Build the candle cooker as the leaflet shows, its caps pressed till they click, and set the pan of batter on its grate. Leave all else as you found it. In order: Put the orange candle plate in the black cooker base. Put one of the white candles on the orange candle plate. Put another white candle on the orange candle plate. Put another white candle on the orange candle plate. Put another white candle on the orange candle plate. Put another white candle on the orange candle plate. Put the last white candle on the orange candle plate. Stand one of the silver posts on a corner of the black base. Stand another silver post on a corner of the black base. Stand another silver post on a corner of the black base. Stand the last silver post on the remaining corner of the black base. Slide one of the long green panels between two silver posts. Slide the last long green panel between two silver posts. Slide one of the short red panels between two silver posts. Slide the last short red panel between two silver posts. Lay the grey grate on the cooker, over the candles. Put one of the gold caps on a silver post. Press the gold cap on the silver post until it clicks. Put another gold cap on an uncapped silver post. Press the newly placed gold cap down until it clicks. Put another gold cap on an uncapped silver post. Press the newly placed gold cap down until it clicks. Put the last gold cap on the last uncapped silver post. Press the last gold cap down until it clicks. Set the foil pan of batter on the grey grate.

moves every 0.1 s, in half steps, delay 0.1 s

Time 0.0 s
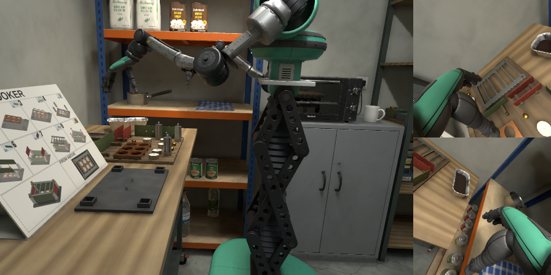C514 R490521634501600500401501513096t515488623i521606624m504606625r487607622l472604602e586514628 L417524535500600500599500486096t515512623i521394624m504394625r487393622l472396602e505499479

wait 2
Ri501500500r500489501l500498501
Ri502500500m501500500r500458494l502476507
Ri502500500m502500500r502437467l506446496
Rm502500500r503450448l507439468
Rl505462455
Rl501489465
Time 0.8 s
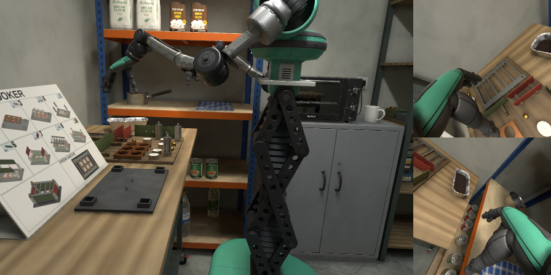C514 R490521634501600500401501513096t515488623i523606624m506606625r490540580l478541586e586514628 L417524535500600500599500486096t515512623i521394624m504394625r487393622l472396602e505499479

Rl500500486
Ri500498501r500501495l500501494
R499502496500504500500t500506501i500491501m500494500 L508498487
R495508491500512500500t500511501i500486501m500488500 L520496468
R494512485500520500500t500512501i501488500m500488500 L535496446
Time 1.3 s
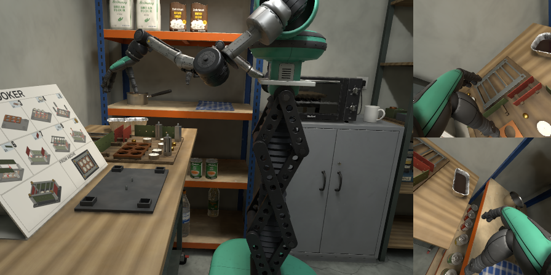C514 R490521633501600500401501515094t515491624i523599626m506603625r490540567l478539560e586515627 L419524533500600500599500486096t515512623i521394624m504394625r487393622l472396602e507500477

R493516479500526500500t500513500i501490500m500488500 L548496426
R491520475502530502500t500512500i500489500m500488500 L556494415
R492524473502534502500t500513500i500489500m500488500 L558492409
R491528477500534500500t500513500i500489500m500488500 L561492407
R491532479500534500500t500511500i500488500m500488500 L561494407
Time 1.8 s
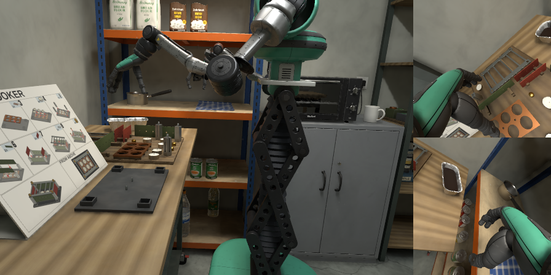C514 R488527627500600501409500541055t515511624i524580626m506583625r490540566l478539560e584518620 L432522513500600501599501486096t515512623i521394624m504394625r487393622l472396602e520505457

R490536481500536500500t500510500i500488500m500488500 L560494409
R492538483500536500500t500509500i500494500m500490500 L560492409
R494538485500532500500t500507500i500496500m500495500 L561492407
R494536485500530500500t500503500m500497500 L561492407
R495532489500526500500i500498500 L558492411498502498500
